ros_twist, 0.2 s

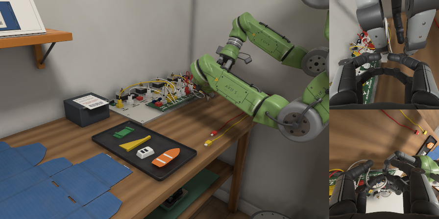R 447 -37 115, 10 55 -83, -37 80 48, 38, tips 19 -32 147, 18 23 146, -18 10 144, -18 -7 142. L 478 -13 87, 42 -75 -51, -86 -15 -49, 10, tips 19 13 130, 18 -13 130, -18 -6 130, -18 6 130. Base. Camera -28 831 416, 60 -69 -41, -75 -66 1

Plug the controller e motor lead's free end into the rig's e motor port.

right_twist: {linear: {x: 0.000, y: 0.000, z: 0.000}, angular: {x: 0.00, y: 0.00, z: 0.00}}
right_gripper: {position: 0.038}
right_thumb: {thumb_x: 0.000, thumb_y: 0.000, thumb_z: 0.000}
right_index: {index_x: 0.000, index_y: 0.000, index_z: 0.000}
right_middle: {middle_x: 0.000, middle_y: 0.000, middle_z: 0.000}
right_ring: {ring_x: 0.000, ring_y: 0.000, ring_z: 0.000}
left_twist: {linear: {x: 0.000, y: 0.000, z: 0.000}, angular: {x: 0.00, y: 0.00, z: 0.00}}
left_gripper: {position: 0.000}
left_thumb: {thumb_x: 0.000, thumb_y: 0.000, thumb_z: 0.000}
left_index: {index_x: 0.000, index_y: 0.000, index_z: 0.000}
left_middle: {middle_x: 0.000, middle_y: 0.000, middle_z: 0.000}
left_ring: {ring_x: 0.000, ring_y: 0.000, ring_z: 0.000}
cmd_vel: {linear: {x: 0.000, y: 0.000}, angular: {z: 0.00}}
